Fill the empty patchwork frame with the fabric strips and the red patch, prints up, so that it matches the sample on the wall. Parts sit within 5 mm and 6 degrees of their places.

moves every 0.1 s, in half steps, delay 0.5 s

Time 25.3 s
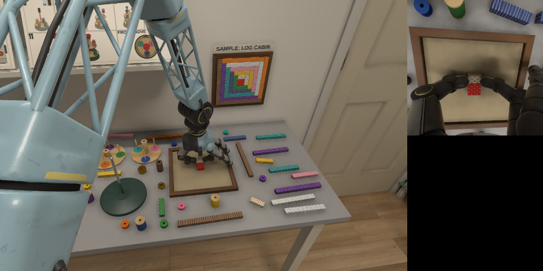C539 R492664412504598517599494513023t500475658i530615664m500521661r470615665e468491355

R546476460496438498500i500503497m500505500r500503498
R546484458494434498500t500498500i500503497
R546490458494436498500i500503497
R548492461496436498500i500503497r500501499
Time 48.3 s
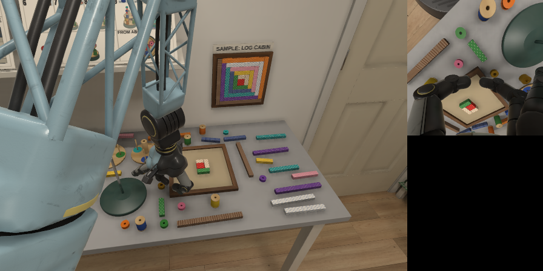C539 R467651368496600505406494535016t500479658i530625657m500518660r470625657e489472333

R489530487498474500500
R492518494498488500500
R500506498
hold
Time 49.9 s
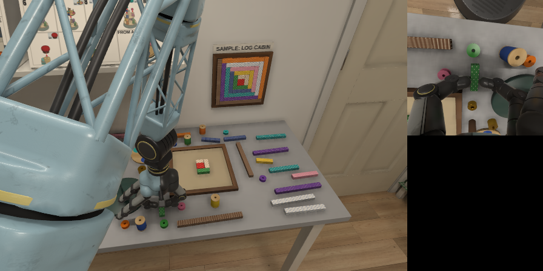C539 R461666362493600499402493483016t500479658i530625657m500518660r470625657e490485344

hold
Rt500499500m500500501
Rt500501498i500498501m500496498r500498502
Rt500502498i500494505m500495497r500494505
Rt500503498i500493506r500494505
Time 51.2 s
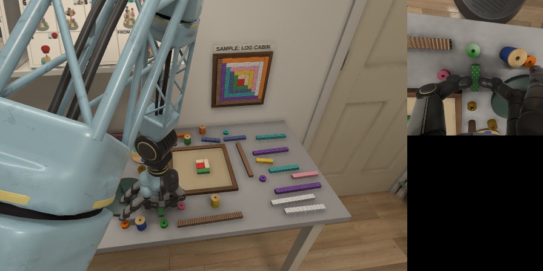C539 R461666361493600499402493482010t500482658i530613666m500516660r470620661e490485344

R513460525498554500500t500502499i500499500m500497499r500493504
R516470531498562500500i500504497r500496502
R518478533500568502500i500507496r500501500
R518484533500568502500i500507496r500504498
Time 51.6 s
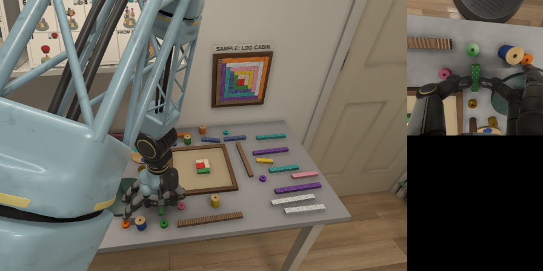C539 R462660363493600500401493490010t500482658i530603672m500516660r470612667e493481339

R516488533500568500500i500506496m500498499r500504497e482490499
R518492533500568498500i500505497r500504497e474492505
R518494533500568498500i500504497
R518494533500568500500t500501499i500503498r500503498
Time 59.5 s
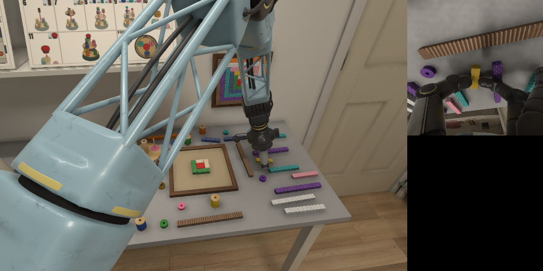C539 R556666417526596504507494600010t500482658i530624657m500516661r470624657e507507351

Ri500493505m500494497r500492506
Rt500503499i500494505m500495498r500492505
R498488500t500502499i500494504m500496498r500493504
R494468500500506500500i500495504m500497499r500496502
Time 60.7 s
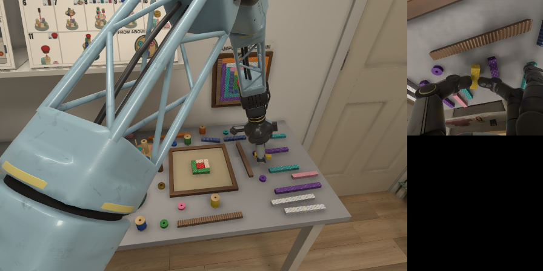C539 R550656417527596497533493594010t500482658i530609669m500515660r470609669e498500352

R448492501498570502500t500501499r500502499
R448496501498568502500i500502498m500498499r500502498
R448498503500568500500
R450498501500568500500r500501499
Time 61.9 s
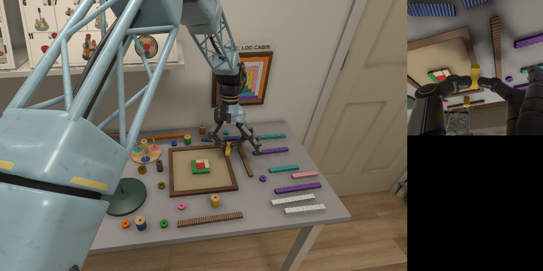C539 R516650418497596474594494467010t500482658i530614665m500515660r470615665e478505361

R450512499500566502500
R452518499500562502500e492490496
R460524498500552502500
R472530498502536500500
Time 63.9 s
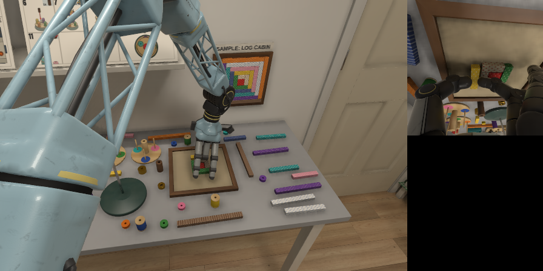C539 R492663417476597490515494401010t500482658i530614665m500515660r470615665e471505362

Rt500499500i500500501m500501500
R500496498i500499501
R503482490504496496500t500499500i500499500m500502500
R501466482508490494500t500497500m500504500r500502499
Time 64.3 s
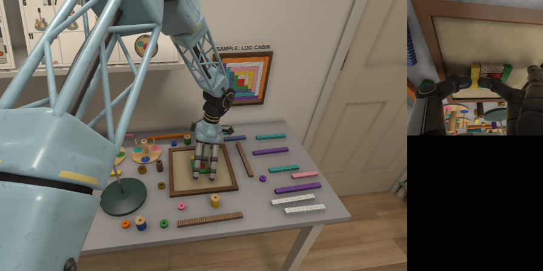C539 R492664417476597490515494401010t500481658i530614665m500515660r470615665e471505362

R491462473510476493500t500496500i500507494m500505500r500504497
R482468467511460491500t500493500i500510492m500508500r500506495
R472474466511446491500t500491500i500511491m500509500r500506495
R466476468511438491500t500489501i500509492m500511500r500505495
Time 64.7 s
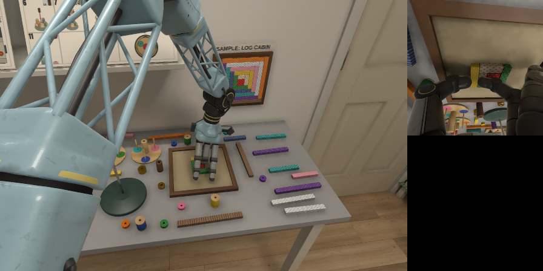C539 R492662416477597491516495402012t500481658i530612667m500516660r470615665e471503361

R465480472510434493500t500488501i500508494m500511500r500503497
R461484476508434494500t500488506i500508494m500511505r500502498
R461486478506434494500t500488511i500507493m500511510r500505496
R459486482506434494500t500488515m500511514
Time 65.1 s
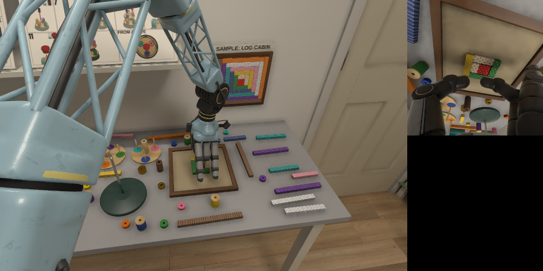C539 R488655409485599494543501410026t500474658i530615665m500524660r470621660e468492355

R459488484506438496500t500488512i500503497m500510512r500503497
R461488486504440496500t500489507i500503497m500510507
R463490488502440496500t500489502i500503497m500510503
R460490490502438498500t500491500i500503497m500509501
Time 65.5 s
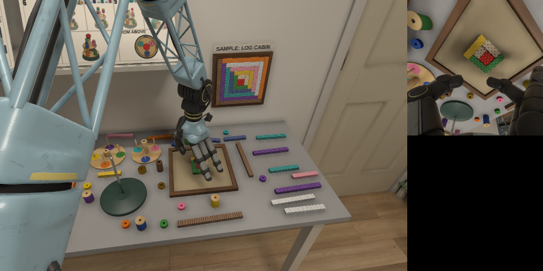C539 R481651404492600496581504442055t500460664i530622659m500538666r470622659e464484350

R458492492502436498500t500495499i500503497e501488488
R456494492502436498500i500503497e499488490
R454494494502434498500i500503497
R454492496502434498500i500506494
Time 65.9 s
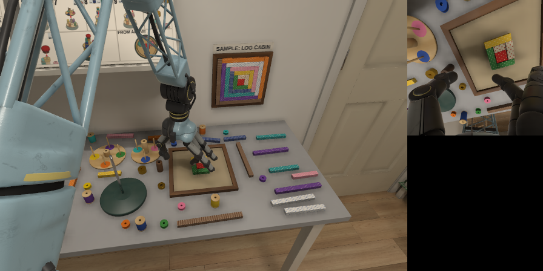C539 R471649401498600497600502491087t500443676i530619662m500553678r470625657e461479346

R456494496502434498500
R456494496502434498500
R454496496500434498500
R456496496500434500500
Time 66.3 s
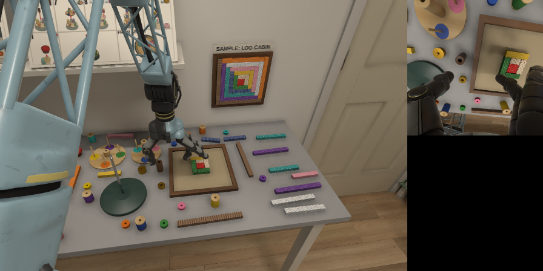C539 R463647399500600498594501535094t500440675i530618663m500557678r470625657e460477344

R456496498500434500500
R456496498502434500500
R454498498502434498500
R458500498500436498500
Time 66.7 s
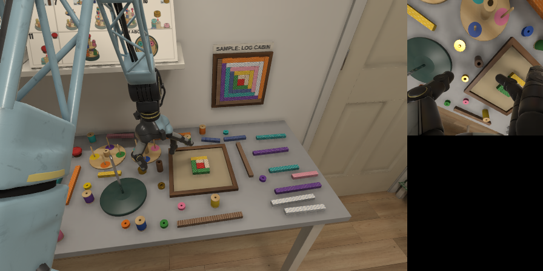C539 R452646398502600500560499580094t500440675i530619662m500557678r470625657e458475343

R462500498500442500500
R466500498500448500500e514506505
R462502498500444500500
R460504500500438500500
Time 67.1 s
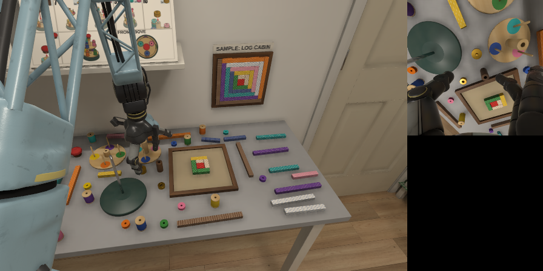C539 R443646398502600502519497598094t500440675i530619662m500557678r470625657e458475342

R458506500500436500500
R458506498500434500500
R458506498500434500500
R460508500500434500500
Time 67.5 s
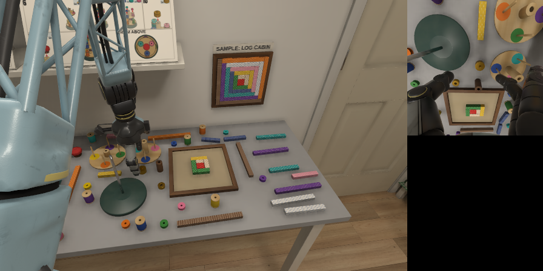C539 R435646398502600503476497597094t500440675i530619662m500557678r470625657e459476343

R458510500500434500500
R458512500498434498500
R458514498498434498500
R460516498498434500500e517532523
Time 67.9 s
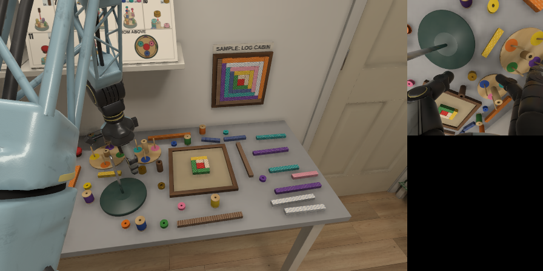C539 R425647398500600504427498569094t500440675i530619662m500557678r470625657e461479346

R462518498498438500500e517536525
R464520500498446500500
R470526500498462500500
R480526499498478500500
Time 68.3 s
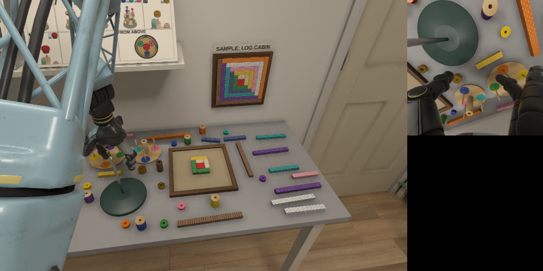C539 R416650397500600502405499531094t500440675i530619662m500557678r470625657e463484350

R490516499498490500500
R496506500500496500500
hold
hold
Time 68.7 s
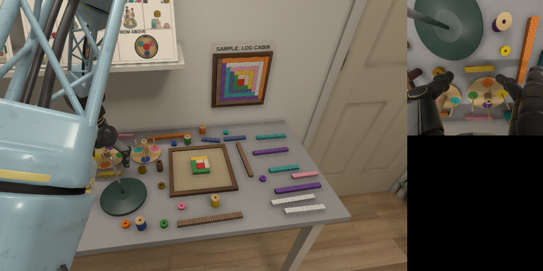C539 R409654397500600500400500491094t500440675i530619662m500557678r470625657e465492355

R500510498500502500500
R500522496
R498528496
R500526498
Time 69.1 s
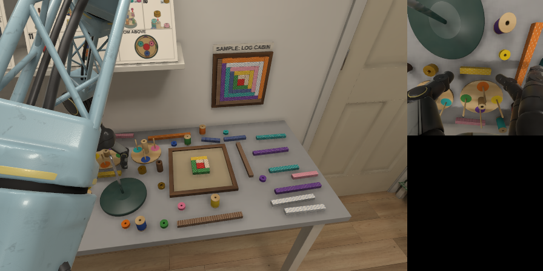C539 R408656397500600500401500486094t500440675i530619662m500557678r470625657e464494357

R502520500
R500512500
hold
hold
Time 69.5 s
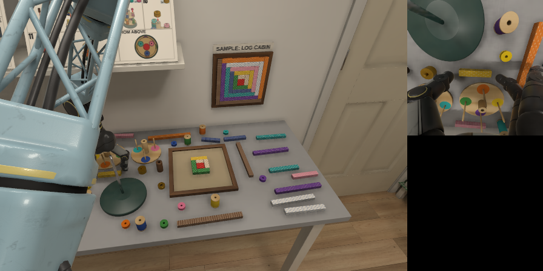C539 R407660397500600500401500486094t500440675i530619662m500557678r470625657e462496358

hold
Rt500503500m500496500
Rt500505500m500495500
Rm500495500
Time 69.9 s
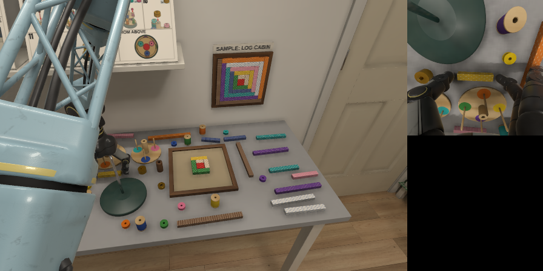C539 R407663397500600500401500486094t500440675i530619662m500557678r470625657e461498360

Rm500495500
Rt500505500m500495500
Rt500505500m500495500
Rt500505501m500495499
Rt500502501i500505496m500496500r500498502
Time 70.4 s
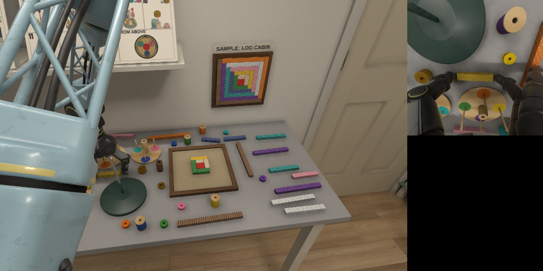C539 R407663397500600500401500486086t500444675i530619662m500553678r470625657e461498360

Rt500501500i500503498m500496500r500494505
Ri500501499r500493506
Ri500498501r500493505
Rt500502500i500497502r500494505
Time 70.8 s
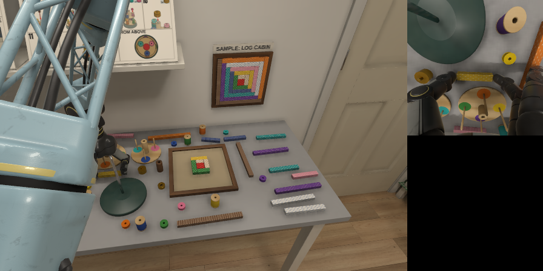C539 R407663397500600500401500486080t500447676i530619662m500550678r470625657e461498360

Ri500495504
R502490500i500495504r500497502
R502470500498502502500
R512446497498506502500
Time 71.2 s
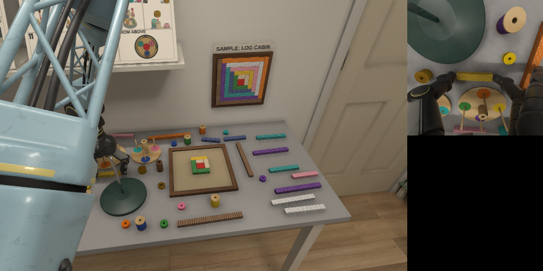C539 R407663397500600500401500486080t500446676i530619662m500550678r470617663e461498360

R530424492500512500500
R555418483500524500500e547432446
R580428472498536500500e555432441
R602448469498544500500e553438439
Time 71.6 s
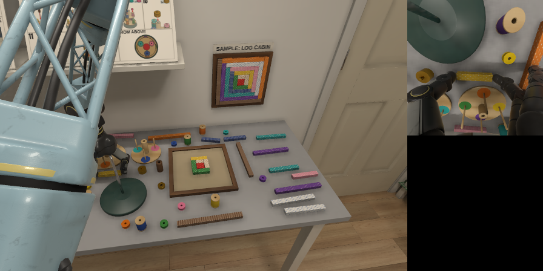C539 R408660397499600500401499487080t500446676i530614665m500549678r470613666e463496358

R610462470500548500500e547446442
R615472476500550498500e547458448
R619482486498552498500e546468456
R620490496498554500500
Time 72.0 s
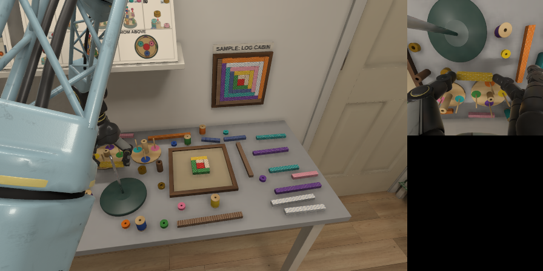C539 R419644393499600500400499504080t500446676i530614666m500549678r470613666e472482347

R620494506500554500500
R619498518500554498500
R617502528498554498500
R614508538498554498500
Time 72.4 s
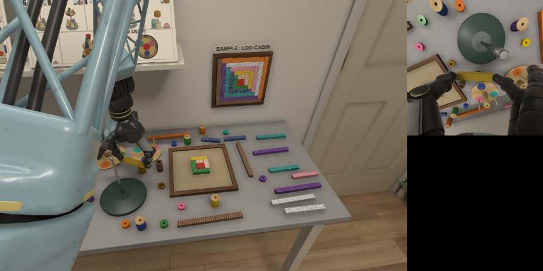C539 R443638388500600500409499541080t500446676i530614666m500549678r470613666e482472336

R612512546500554498500
R605520554500552500500
R601528560500550500500
R589542559500544498500
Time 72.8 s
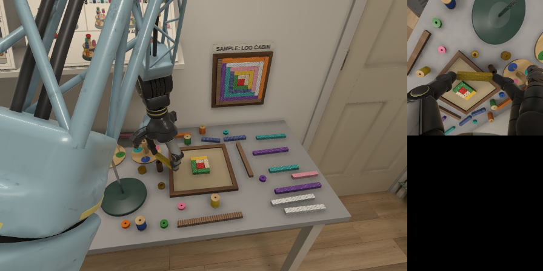C539 R469637392500600500433500574080t500446676i530614666m500549678r470613666e491472331

R573558550502536498500
R550564535502524498500
R527556517502512498500e514544529
R506538506502504498500e507526516
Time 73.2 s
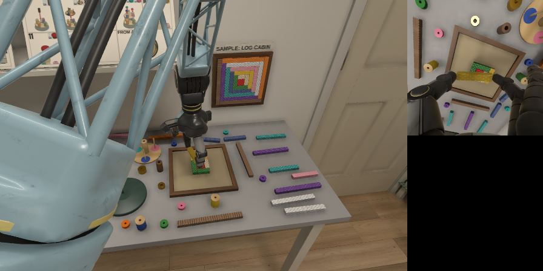C539 R492642403499600499467501594080t500446676i530614666m500549678r470613666e500479335

R500516500e498510508
hold
hold
R498500500
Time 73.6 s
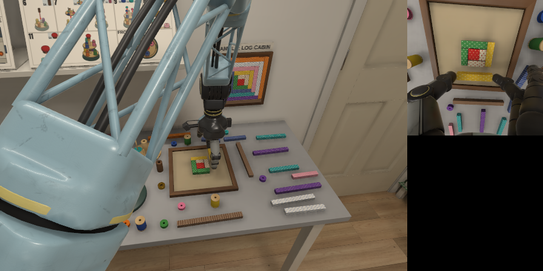C539 R504654411500600499486501599080t500446676i530614666m500549678r470613666e505491343

hold
hold
R498500500
hold
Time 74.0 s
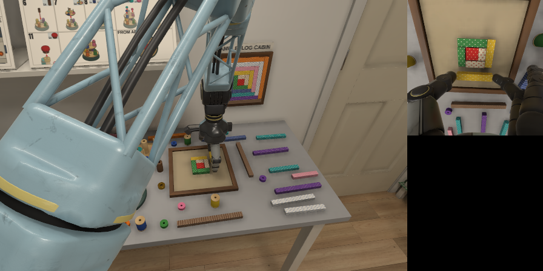C539 R504656411500600499487501599080t500446676i530614666m500549678r470613666e505492343

hold
hold
R500506500500500502500
R500512500500500504500
R500520500
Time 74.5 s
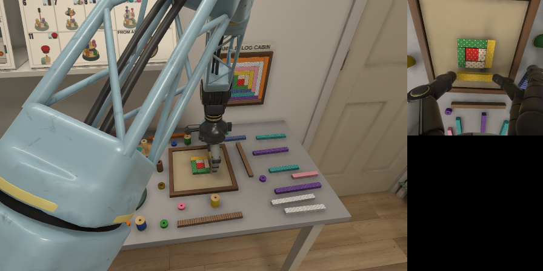C539 R504656411500600500487501599080t500446676i530614666m500549678r470613666e504493344

R498522500
R494518500
R494510500
hold
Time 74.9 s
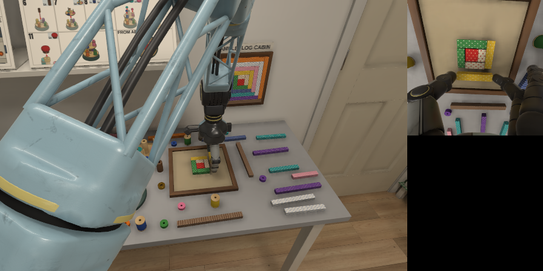C539 R504658411499600499487500599080t500446676i530614666m500549678r470613666e506494344

R498500498
R498500500
hold
R500500500
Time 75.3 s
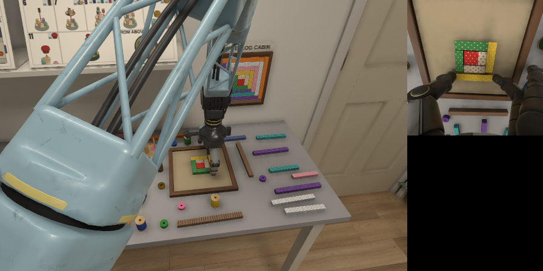C539 R503661411498600499487500599080t500446676i530614666m500549678r470613666e506496346

hold
hold
hold
hold
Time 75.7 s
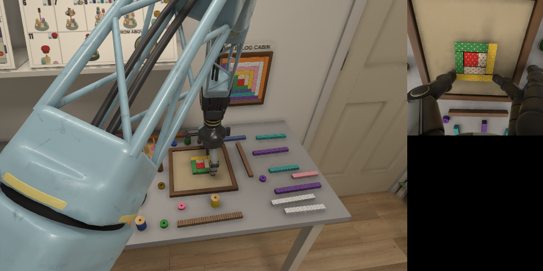C539 R502662411499600499486500599080t500446676i530614666m500549678r470613666e506496346

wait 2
Rt500501500m500498500
R502500498t500499500m500499500
Rm500501500
Rt500499500
Rt500499500m500502500
Rt500498500m500502500
Rt500495500i500501500m500505500r500501500
Ri500505496m500506500r500506496
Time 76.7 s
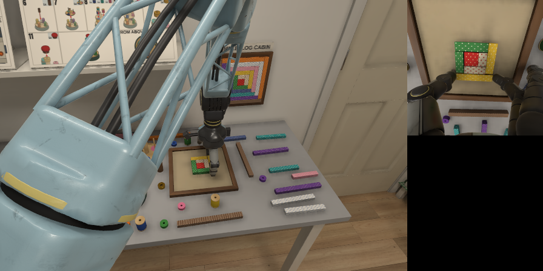C539 R503662410499600499487500599082t500445676i530614666m500550678r470613666e506496346

Rt500497500i500507494m500505500r500508494
Ri500508494r500507494
Ri500506495r500505495
Ri500504497r500503497
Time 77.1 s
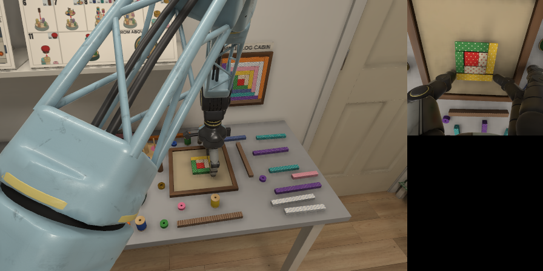C539 R503662410499600499487500599088t500442676i530615665m500554678r470615665e506496346

Rr500503498
hold
hold
hold
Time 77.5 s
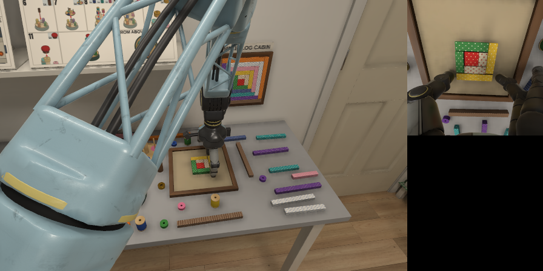C539 R503662410499600499487500599093t500441676i530623658m500557678r470622659e506496346

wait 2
R500496500
R500490500
R500482500
R500474500
R500472500
R498474498
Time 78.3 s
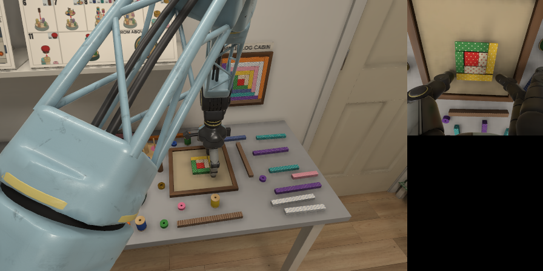C539 R503661410499600499487500599093t500441676i530624657m500557678r470625657e506496346

R500480500
hold
R500498500500500500500
hold
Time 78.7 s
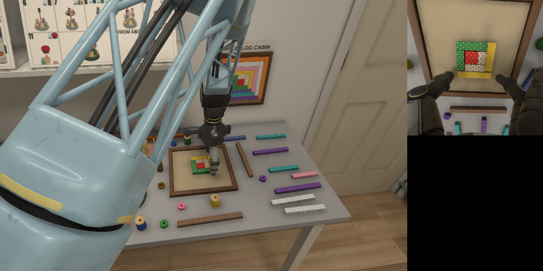C539 R503656410499600500487500599093t500440676i530624657m500557678r470625657e505493343

R500500500
R502500502500506500500t500503500m500497500
R508498506502516498500t500507500m500493500
R515496513502532496500t500510500m500490500
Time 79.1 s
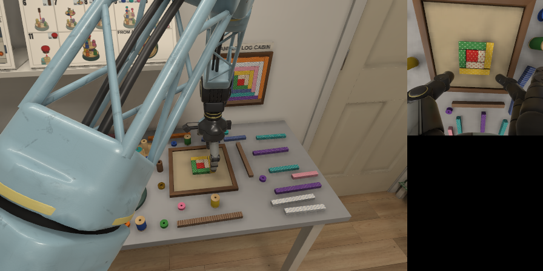C539 R503654410499600500486500599093t500440676i530624657m500557678r470625657e505491342

R523498517502546496500t500510498m500489495
R529500522500556496500t500510493m500489489
R531498524500562496500t500510488m500489485
R531498526500566494500t500510485m500490487
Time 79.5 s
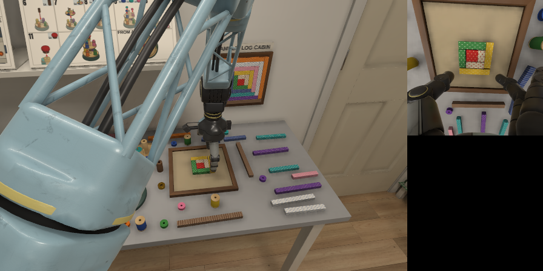C539 R503654411499600500490500599091t500442676i530624657m500556678r470625657e504491343

R529498526498566494500t500510488m500491493
R525500525498564494500t500508493m500491498
R523498527498564492500t500505497m500490499e467520526
R519498527496564494500t500504500m500489500e469522526
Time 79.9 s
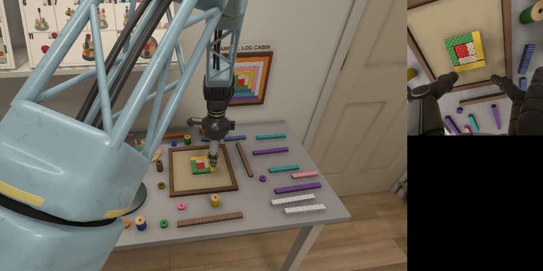C539 R508653415502600500526499597063t500454672i530624657m500540670r470625657e499492346

R515500527496564494500t500504501m500495500e466526528
R513500527496564494500t500505502m500495500
R509500525496564496500t500506501
R505500526496564496500t500505500
